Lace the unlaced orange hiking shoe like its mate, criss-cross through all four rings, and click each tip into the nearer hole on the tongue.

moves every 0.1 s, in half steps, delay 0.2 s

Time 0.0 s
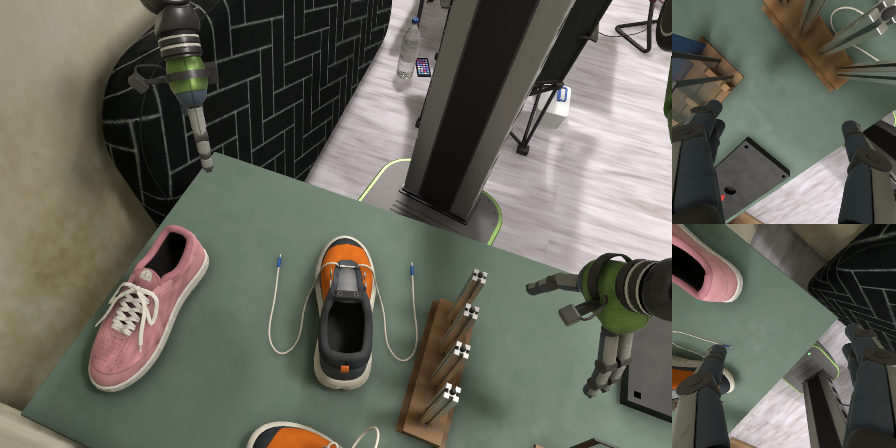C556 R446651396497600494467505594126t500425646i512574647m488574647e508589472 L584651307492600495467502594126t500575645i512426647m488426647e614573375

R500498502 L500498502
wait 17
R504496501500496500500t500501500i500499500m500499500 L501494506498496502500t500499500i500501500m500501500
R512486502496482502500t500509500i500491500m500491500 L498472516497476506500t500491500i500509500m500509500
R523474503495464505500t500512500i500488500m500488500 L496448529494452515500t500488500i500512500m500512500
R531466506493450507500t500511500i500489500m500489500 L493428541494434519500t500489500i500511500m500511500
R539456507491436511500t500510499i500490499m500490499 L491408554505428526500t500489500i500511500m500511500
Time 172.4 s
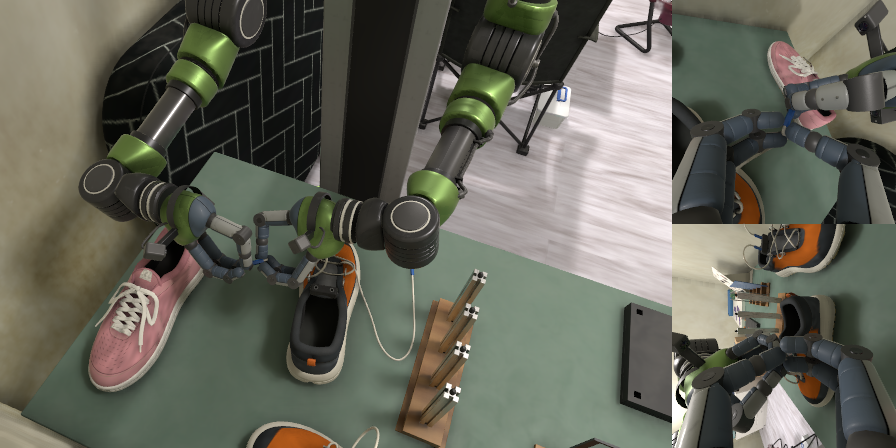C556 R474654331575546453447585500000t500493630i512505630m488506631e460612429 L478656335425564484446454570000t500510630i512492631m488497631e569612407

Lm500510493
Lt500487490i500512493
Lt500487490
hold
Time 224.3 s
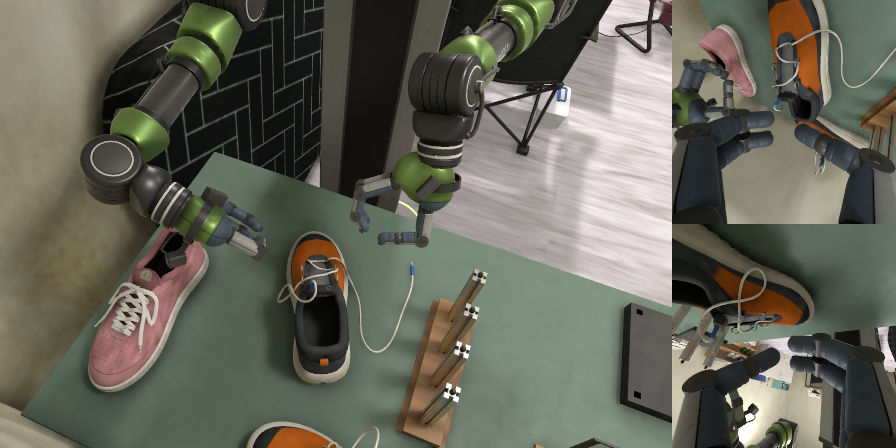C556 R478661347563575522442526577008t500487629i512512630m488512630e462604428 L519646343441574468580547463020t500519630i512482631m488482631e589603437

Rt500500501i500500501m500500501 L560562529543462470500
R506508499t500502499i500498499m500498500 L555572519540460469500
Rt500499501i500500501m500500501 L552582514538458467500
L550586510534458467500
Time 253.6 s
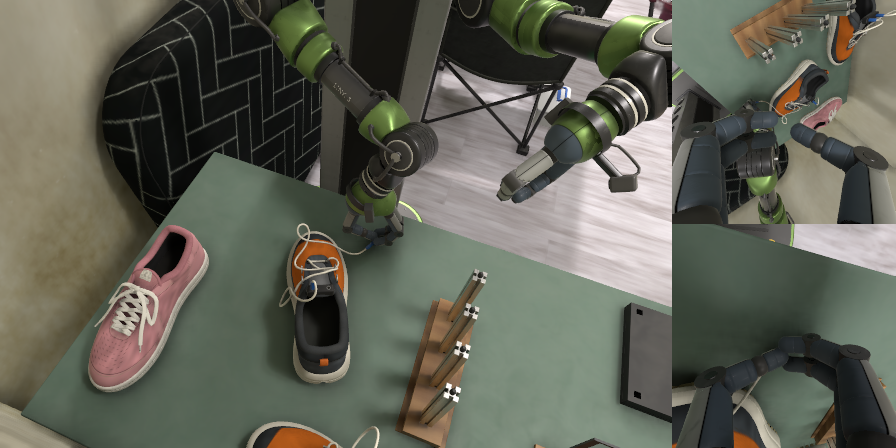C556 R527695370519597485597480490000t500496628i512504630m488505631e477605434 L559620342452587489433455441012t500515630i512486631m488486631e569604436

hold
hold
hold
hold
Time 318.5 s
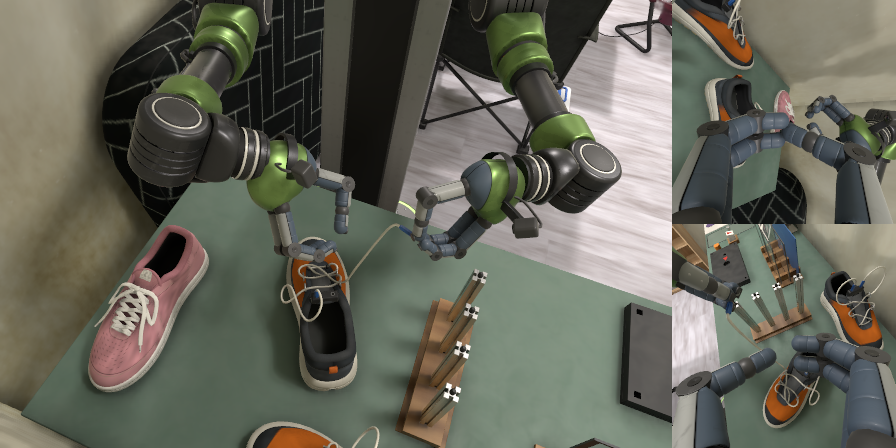C556 R506627328563568462438515423015t500484629i512516630m488516630e466603422 L529626328420545461446417514000t500506629i512496630m488495630e574605432

R564474526537516491500
R560476527535516491500m500500501
R541482519524512495500i500501500
hold
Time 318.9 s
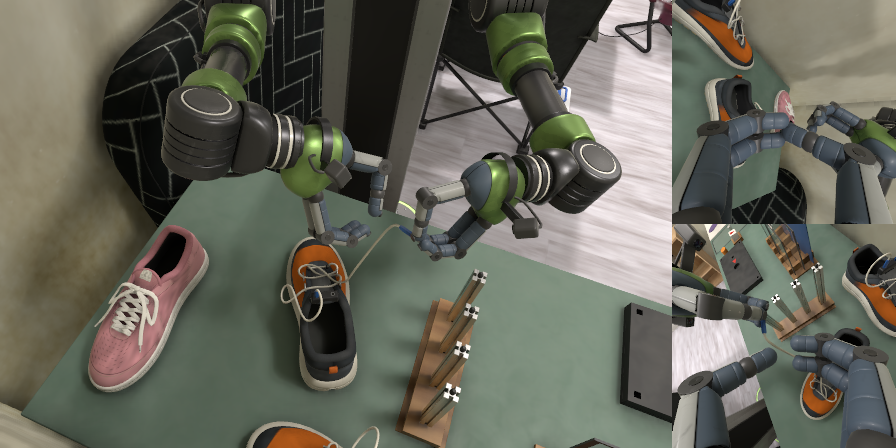C556 R517623332564572473433535434014t500484629i512515631m488515631e468603421 L529626328420545461446417514000t500506629i512496630m488495630e574605432

hold
hold
R500500502
hold
hold
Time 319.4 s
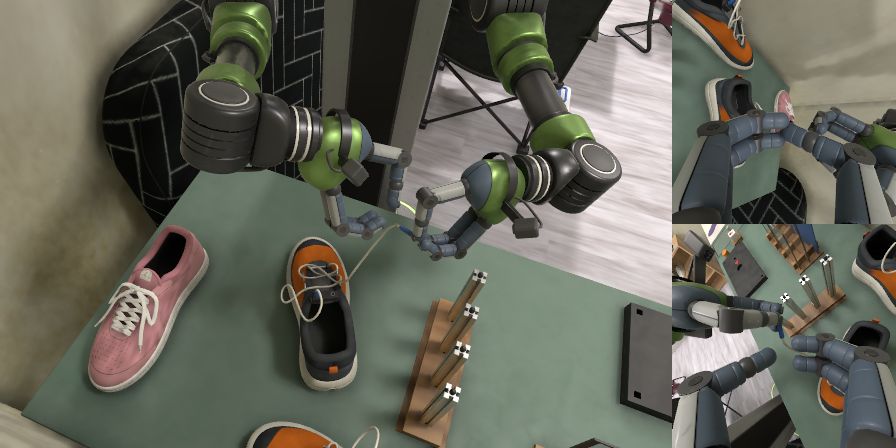C556 R521621334564573476431541440015t500484629i512516631m488515631e469603422 L529626328420545461446417514000t500506629i512496630m488495630e574605432

hold
R512510502503512506500
R522518501505524511500
R526524499506524513500
R522522497503518510500
R518520496
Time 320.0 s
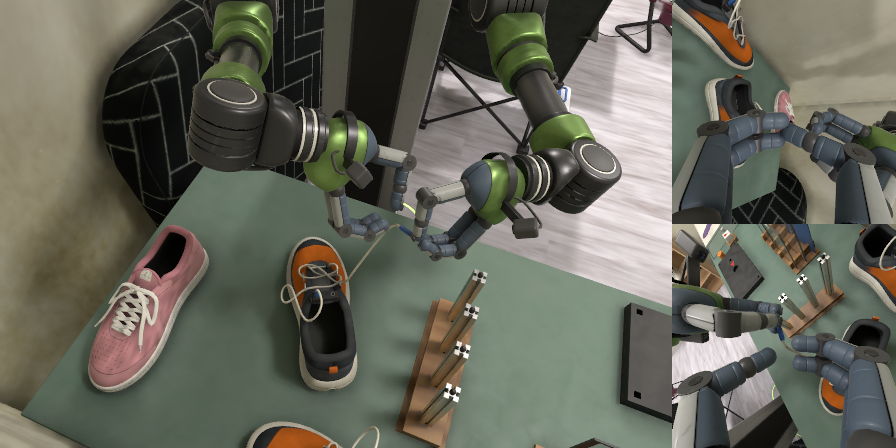C556 R522622334562574475429540443015t500484629i512516631m488515631e469604424 L529626328420545461446417514000t500506629i512496630m488495630e574605432

R514518496
hold
R504504499
hold
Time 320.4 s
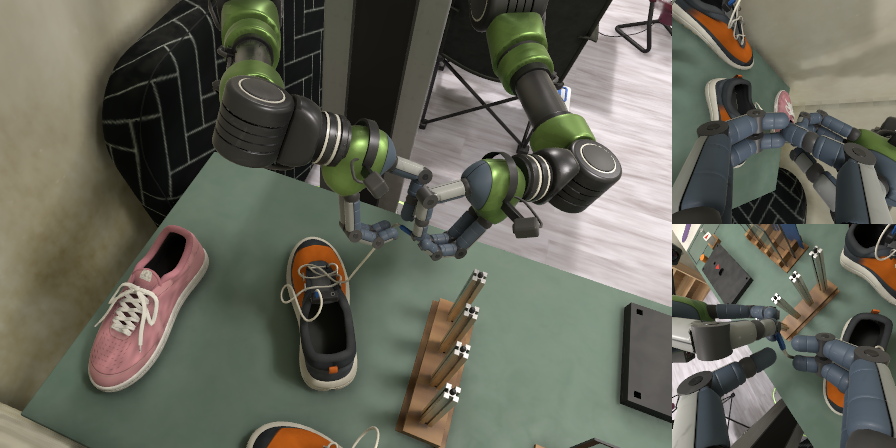C556 R526627333555578471421537451015t500484629i512516631m488515631e470604425 L529626328420545461446417514000t500506629i512496630m488495630e574605432

hold
hold
hold
R501502504500508500500
R501502504500514498500
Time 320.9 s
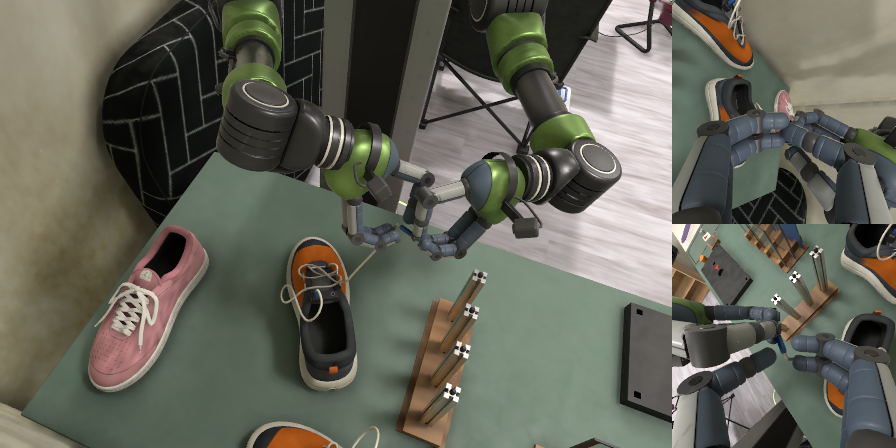C556 R526627333555578471421537451015t500484629i512516631m488515631e470604425 L529626328420545461446417514000t500506629i512496630m488495630e574605432

hold
R501498504
hold
R500500502500502500500
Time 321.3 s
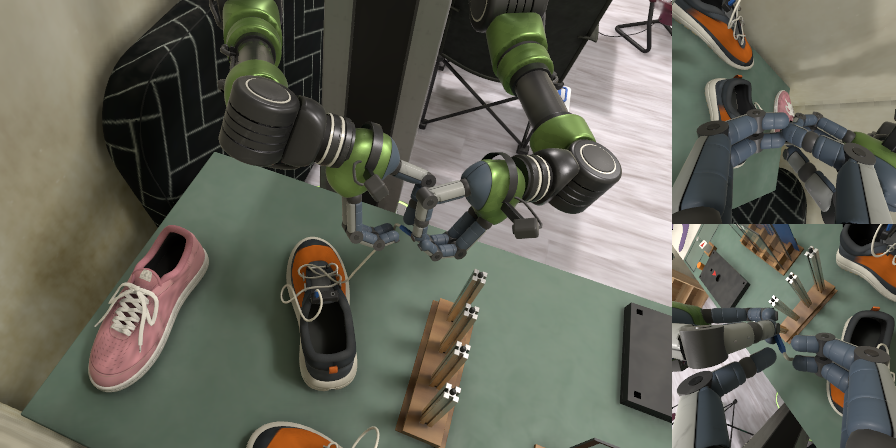C556 R526628333554578467419538456015t500484629i512516631m488515631e470604428 L529626328420545461446417514000t500506629i512496630m488495630e574605432

hold
hold
hold
Rt500505500i500495500m500495500
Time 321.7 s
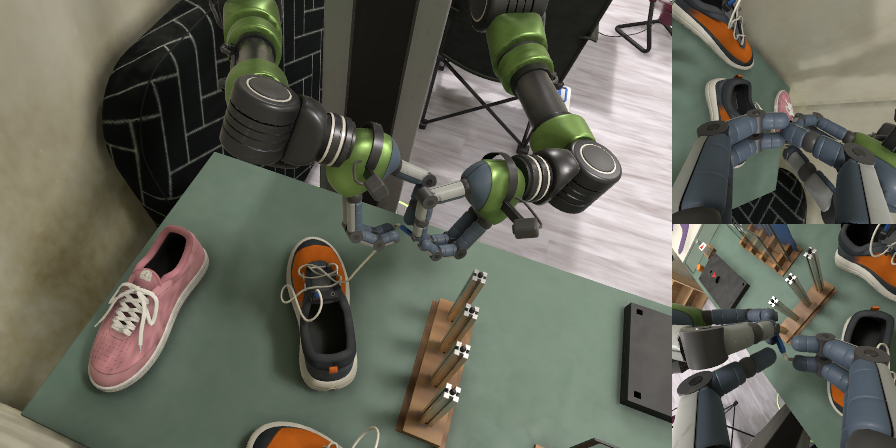C556 R527628333553578467418538457015t500484629i512516631m488515631e470605428 L529626328420545461446417514000t500506629i512496630m488495630e574605432

hold
Rt500505500i500495500m500495500
Rt500505500i500495500m500495500
Rt500505500i500495500m500495500
Rt500505500i500495500m500495500
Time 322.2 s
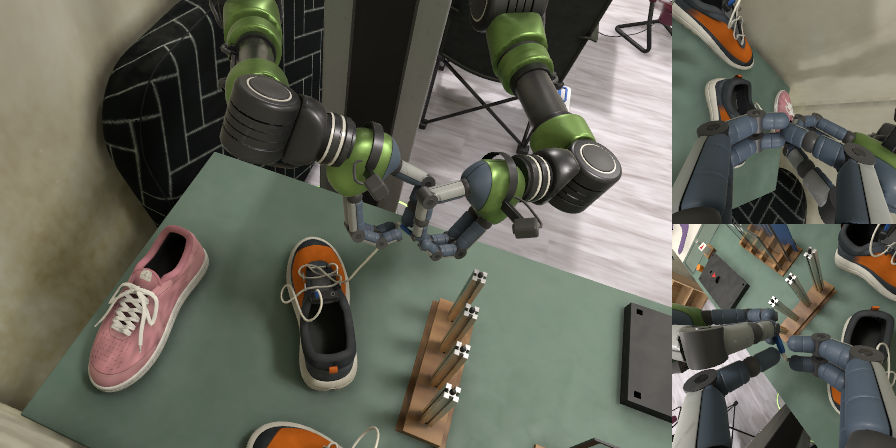C556 R527628333553578467418538457006t500488629i512511631m488511631e470605428 L529626328420545461446417514000t500506629i512496630m488495630e574605432

Rt500499500i500500499m500495500
Ri500500499m500495499
Rt500499499m500494499
Rt500503498i500498499m500499498
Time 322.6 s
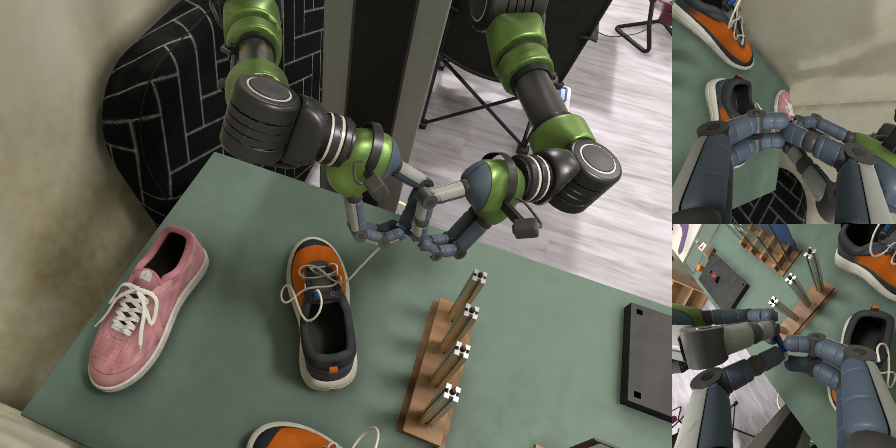C556 R527628333553578467418538457000t500491630i512508631m488507631e470605428 L529626328420545461446417514000t500506629i512496630m488495631e574605432

Rt500509495i500494497m500496497
Rt500510494i500493497m500495496
Rt500508495i500495497m500495497
hold
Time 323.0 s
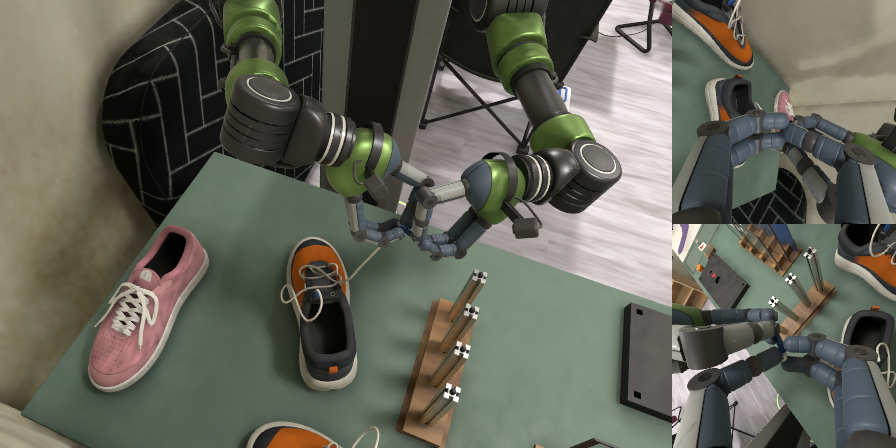C556 R527628333553578467418538457000t500491629i512508630m488504630e470605428 L529626328420545461446417514000t500506629i512496630m488495631e574605432

hold
Ri500495498
Rt500507496
Ri500494497m500495497 Lm500501500
Rt500508495 Lt500501500i500499500m500499500
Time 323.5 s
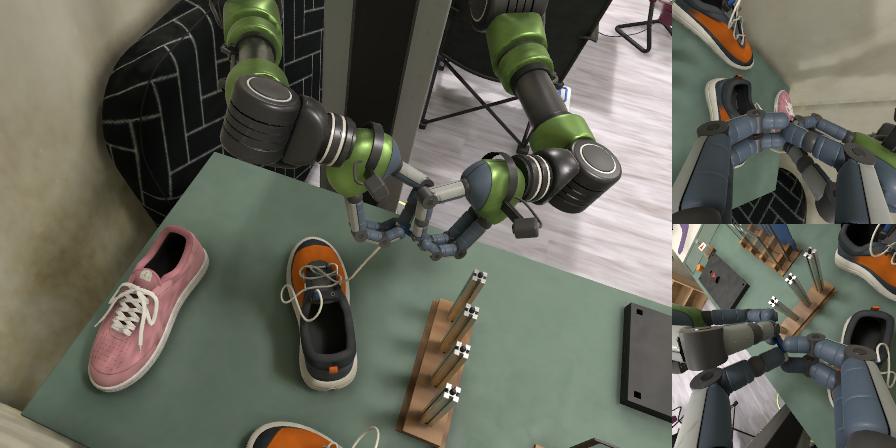C556 R527628333553578467418538457000t500493628i512508630m488503629e470605428 L529626328420545461446417514000t500506629i512496630m488495631e574605432

Lt500502500i500498500m500498500
Ri500493497 Lt500504500i500496500m500496500
Rt500508495m500494497 Lt500505500i500495500m500495500
Lt500507500i500492500m500492500
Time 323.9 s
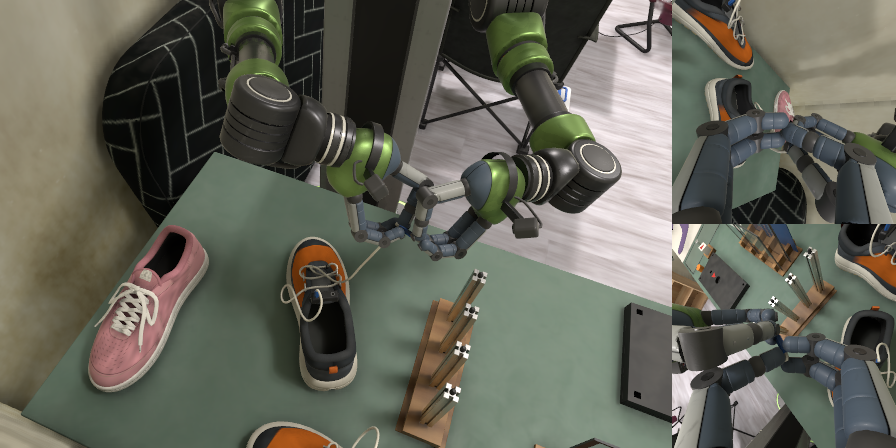C556 R527628333553578467418538457000t500493628i512508630m488503629e470605428 L529626328420545461446417514000t500507629i512495630m488494631e574605432

Rt500509494i500493496 Lm500494500
Ri500492496
Rm500493496
hold
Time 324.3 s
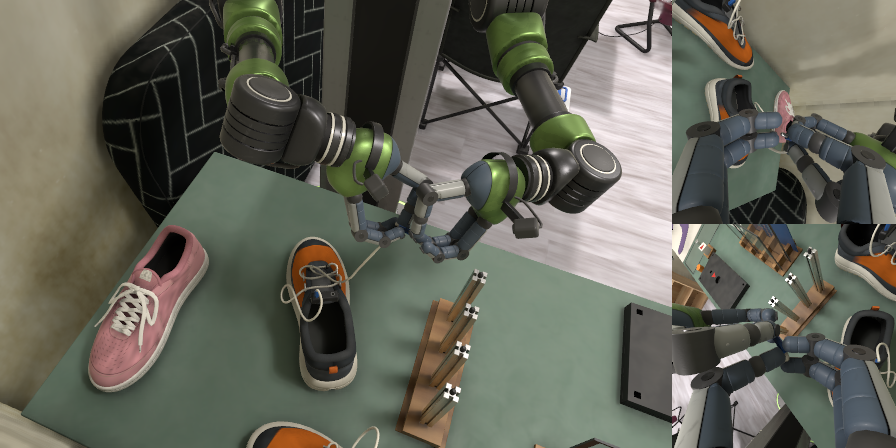C556 R527628333553578467418538457000t500493628i512507630m488503629e470605428 L529626328420545461446417514006t500513629i512490630m488489631e574605432

Rt500510493
Ri500491495
Rm500493496
Rt500511493
L508496503
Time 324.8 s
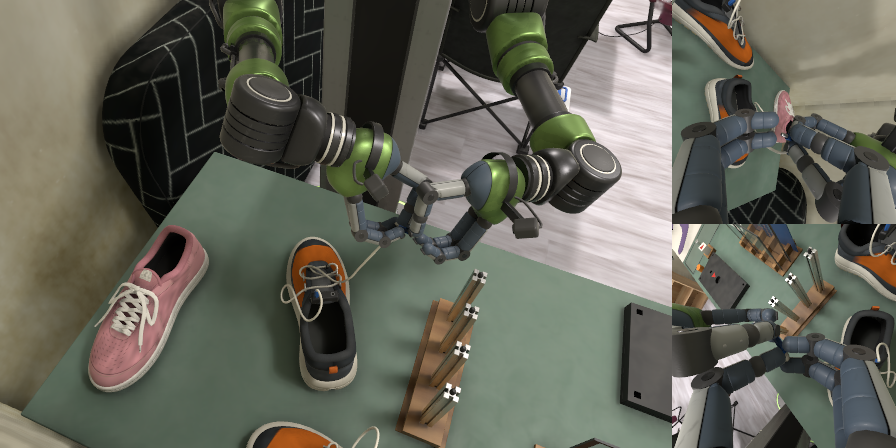C556 R527628333553578467418538457000t500494628i512507630m488502629e470605428 L529626328420545461446417514011t500515629i512486630m488486631e574605432

Rt500511492m500492495 L518494502
Rt500511492i500490494 L529494502498502500500
L533498504498502498500
Rt500512492 L538510511493504491500
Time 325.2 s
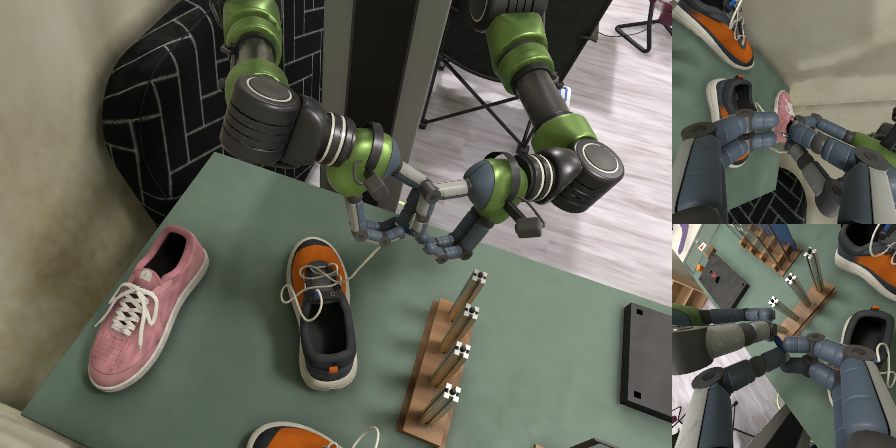C556 R527628333553578467418538457000t500494628i512507630m488502629e470605428 L531626328420545461446417513011t500515629i512486630m488486631e574605432

Rt500512491i500489494m500491495 L541526523486506482500
R504488501 L536540532481510474500
R510476499 L527548539478510473500
R514466496t500513491 L508552543478512471500
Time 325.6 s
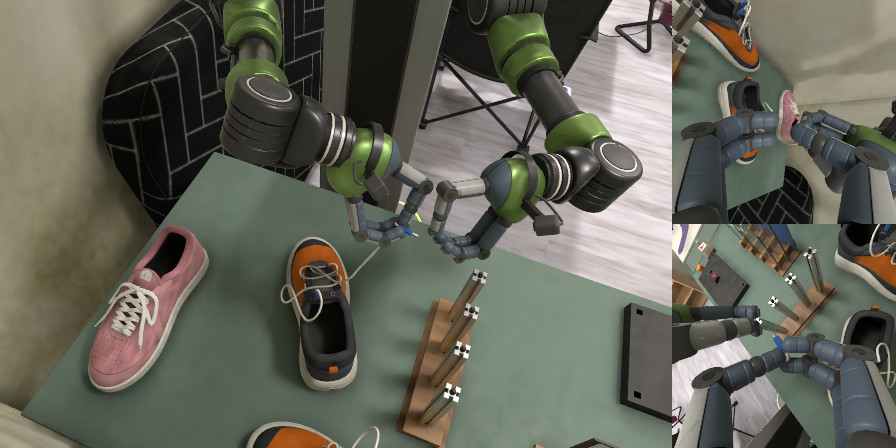C556 R527628333553578467418538457000t500494628i512507630m488502629e470605428 L537628329421547461443420518011t500515629i512486630m488486631e572605432

R515462494m500491494 L490556548478512471500
R515462494t500513490i500488493 L474556548480514468500
R514466496 L462558551480514470500
R512470498 L457556546480514470500
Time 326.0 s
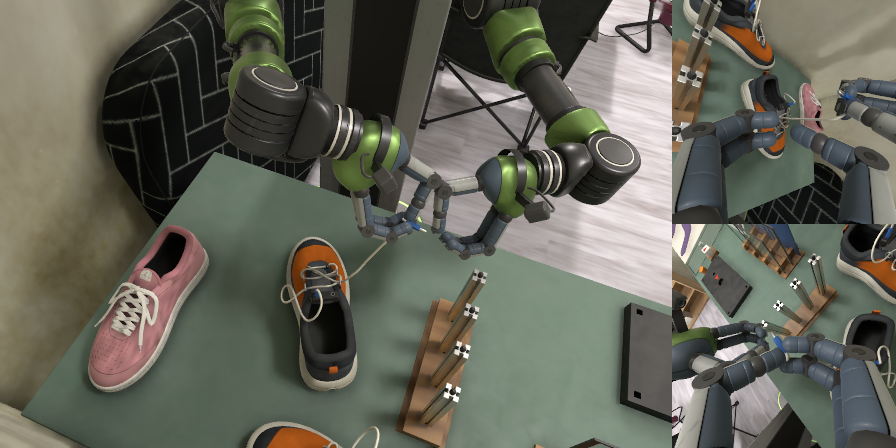C556 R529624332553578467418538457000t500494628i512507630m488502629e470604426 L540637335427554459432433532011t500515629i512486630m488486631e571604436

R512472498 L456556538480514470500
R508478499 L459554525482516470500
L462554515482516470500
R502494500 L463554507484516470500
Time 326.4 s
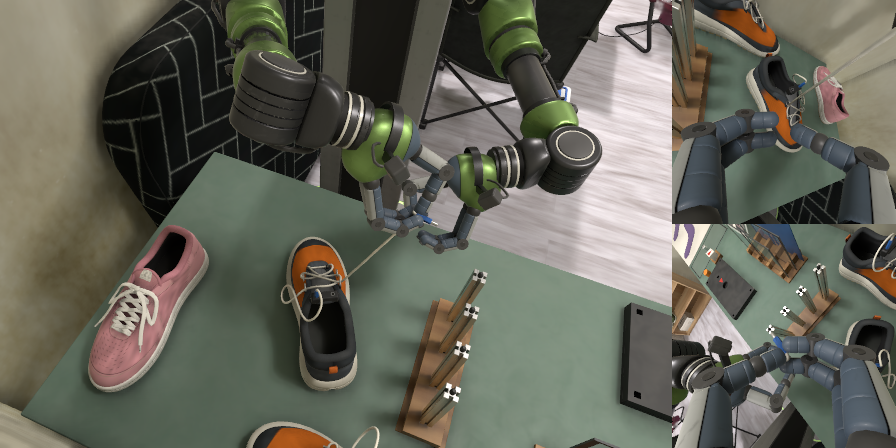C556 R531618331553578467418538457000t500494628i512507630m488502629e471604424 L533647343434562457425451544011t500515629i512486630m488486631e572603443

L462552503484516470500
L470538502487514477500
L482520502492508487500
L494508503
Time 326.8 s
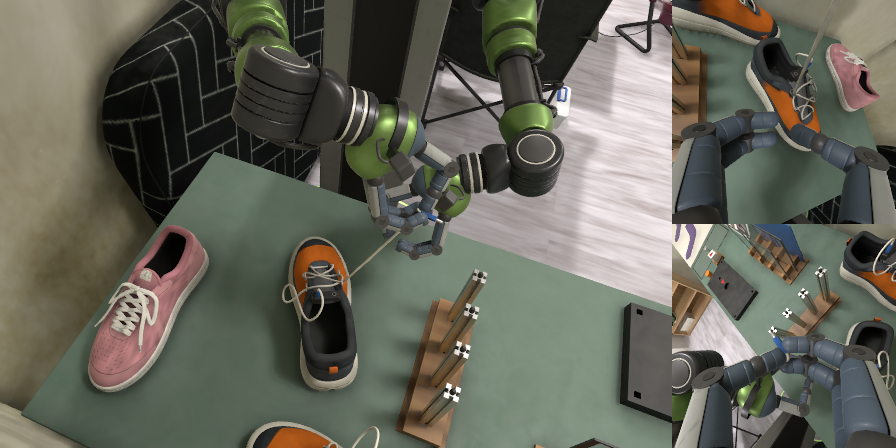C556 R531617330553578467418538457000t500494628i512507630m488502629e472604423 L527657344442568457423469556012t500515629i512486630m488486631e576603443

hold
hold
hold
hold
